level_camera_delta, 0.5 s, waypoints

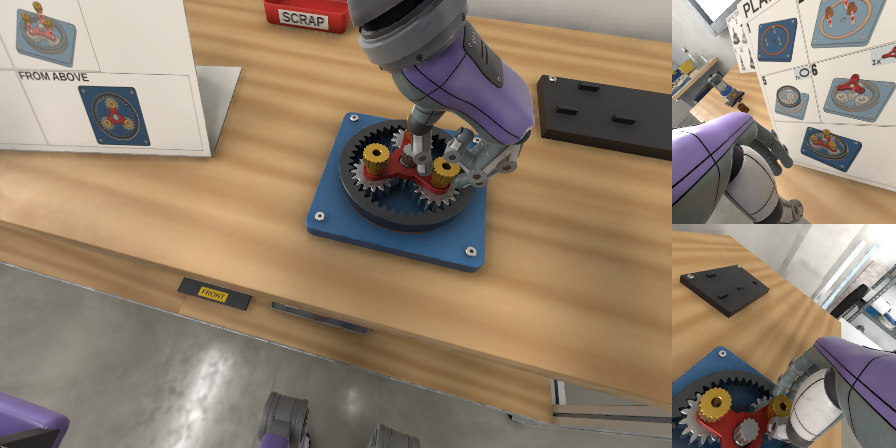R 109 235 202, 1 100 0, 98 -1 -21, 20, tips 14 28 124, 24 63 126, 6 63 126, -10 43 56. L -476 190 236, 0 100 0, 70 0 -71, 36, tips 15 -21 124, 24 -72 125, 6 -72 125, -10 -40 66. Base. Head 15 60. Camera 303, 0 86 50, 100 0 0

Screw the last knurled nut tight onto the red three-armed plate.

R499499501500400501508t500495500i500505500m500505500r500500500 L500500500500500500499t500500500i500499500m499500499r500500500 B500500500
